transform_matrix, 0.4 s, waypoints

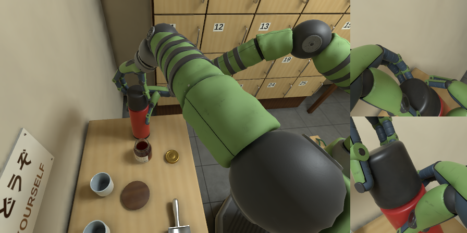R 801 177 150, 0 85 -53, 98 9 16, 74, tips 15 -5 147, 24 83 144, 7 85 144. L 805 167 258, 0 1 -100, -96 -30 0, 70, tips 15 3 148, 23 -82 144, 6 -81 144. Camera 433 467 720, 35 -51 -78, -79 -61 5
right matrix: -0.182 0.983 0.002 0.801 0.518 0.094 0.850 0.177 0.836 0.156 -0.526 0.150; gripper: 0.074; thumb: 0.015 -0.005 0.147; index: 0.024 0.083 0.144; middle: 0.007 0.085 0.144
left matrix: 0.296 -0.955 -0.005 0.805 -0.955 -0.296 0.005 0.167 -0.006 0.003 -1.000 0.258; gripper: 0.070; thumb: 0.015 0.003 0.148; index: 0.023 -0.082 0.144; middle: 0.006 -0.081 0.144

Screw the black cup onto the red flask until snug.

right matrix: -0.174 0.985 -0.006 0.802 0.520 0.097 0.849 0.176 0.836 0.145 -0.529 0.149; gripper: 0.059; thumb: 0.017 0.026 0.150; index: 0.021 0.056 0.138; middle: 0.006 0.069 0.141
left matrix: -0.401 -0.916 0.001 0.805 -0.916 0.401 -0.004 0.170 0.003 -0.002 -1.000 0.257; gripper: 0.057; thumb: 0.016 -0.028 0.150; index: 0.021 -0.055 0.138; middle: 0.006 -0.065 0.140
